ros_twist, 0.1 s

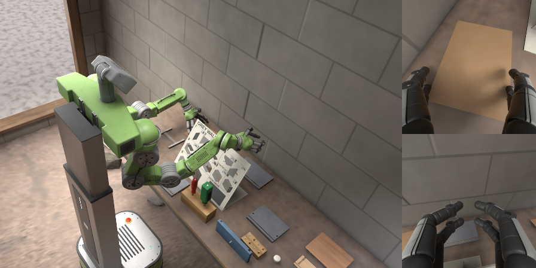R 602 -410 1145, 89 -16 -43, -17 -99 0, 20, tips 18 -18 146, 18 18 147, -18 18 146, -18 -18 147. L 685 93 820, 20 -59 -78, -94 -33 1, 126, tips 18 81 143, 18 -80 143, -18 -83 142, -18 82 143. Base. Camera -519 -1118 2340, 52 52 -67, 75 -65 8

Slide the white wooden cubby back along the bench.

right_twist: {linear: {x: -0.002, y: 0.003, z: 0.002}, angular: {x: 0.00, y: 0.00, z: 0.00}}
right_gripper: {position: 0.020}
right_thumb: {thumb_x: 0.000, thumb_y: 0.000, thumb_z: 0.000}
right_index: {index_x: 0.000, index_y: 0.000, index_z: 0.000}
right_middle: {middle_x: 0.000, middle_y: 0.000, middle_z: 0.000}
right_ring: {ring_x: 0.000, ring_y: 0.000, ring_z: 0.000}
left_twist: {linear: {x: -0.018, y: 0.166, z: -0.006}, angular: {x: 0.00, y: 0.00, z: 0.00}}
left_gripper: {position: 0.126}
left_thumb: {thumb_x: 0.000, thumb_y: 0.000, thumb_z: 0.000}
left_index: {index_x: 0.000, index_y: 0.000, index_z: 0.000}
left_middle: {middle_x: 0.000, middle_y: 0.010, middle_z: 0.000}
left_ring: {ring_x: 0.000, ring_y: -0.018, ring_z: -0.001}
cmd_vel: {linear: {x: 0.000, y: 0.000}, angular: {z: 0.00}}
